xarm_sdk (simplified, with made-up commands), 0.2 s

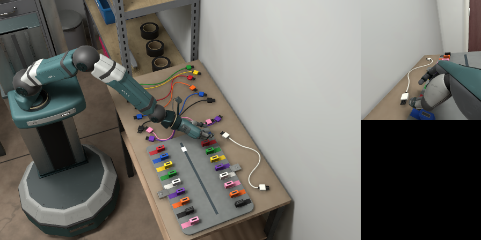R 462 643 78, -11 83 -55, 99 13 0, 24, tips 15 19 125, 15 74 125, 6 44 75. Base. Camera 1425 115 1434, -60 25 -76, 39 92 0
arm.set_servo_cartesian([461.7, 643.4, 77.9, 179.9, -56.8, 97.4])
arm.set_gripper_position(215)
arm.move_thumb(14.7, 19.5, 124.6)
arm.move_index(15.2, 73.7, 125.3)
arm.move_middle(6.3, 43.8, 74.8)
base.move(0.0, 0.0, 0.0)

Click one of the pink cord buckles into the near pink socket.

arm.set_servo_cartesian([461.6, 643.1, 78.1, 179.9, -56.9, 97.4])
arm.move_thumb(14.1, 18.9, 124.4)
arm.move_index(15.0, 73.7, 125.3)
arm.move_middle(6.4, 43.5, 74.7)
base.move(-48.9, 0.0, 0.0)
